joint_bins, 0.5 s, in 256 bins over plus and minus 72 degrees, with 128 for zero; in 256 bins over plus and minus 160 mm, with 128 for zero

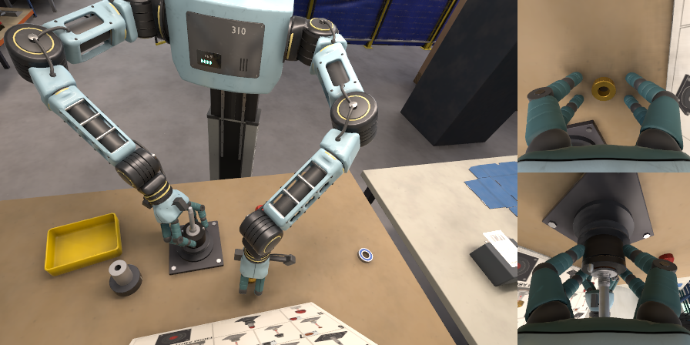R joints 87 29 -118 94 -86 28 75, 483 0 926, 14 53 -84, -97 26 0, 47, tips 19 -31 130, 19 32 131, -19 30 131, -19 -30 131. L joints 81 24 -116 66 -85 59 45, 542 167 864, 0 0 -100, 100 4 0, 57, tips 19 37 131, 19 -36 131, -19 -39 130, -19 39 130. Torso joints 801. Base. Camera 814 144 1544, -69 0 -73, -12 99 11

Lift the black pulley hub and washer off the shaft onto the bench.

128 128 128 128 129 128 127 74 128 128 128 128 128 128 128 128 128 128 128 128 128 128 128 128 128 128 128 52 128 116 126 128 148 125 128 152 126 128 106 126 128 128 128 128
